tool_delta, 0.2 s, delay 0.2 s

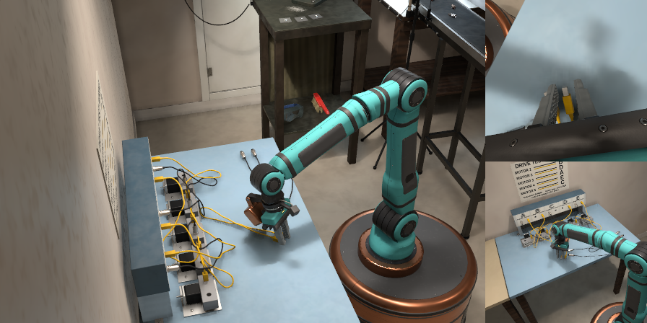R 80 1253 1287, 23 96 -13, -52 0 -86, 25. Base. Camera 1283, -2 59 81, 100 4 0

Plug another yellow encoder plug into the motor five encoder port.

R500500514500500500475 B500500500
